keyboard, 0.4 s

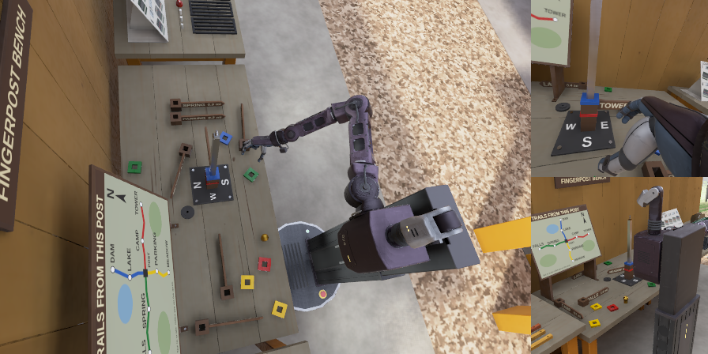R 171 1126 540, -28 85 -44, -93 -13 35, 63, tips 12 1 104, 20 77 105, 5 77 105, -8 34 56, -18 33 50. Base. Camera 1303, 19 91 36, 98 -20 0

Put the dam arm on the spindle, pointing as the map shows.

> d2 r1 B 13 -5 -1.7
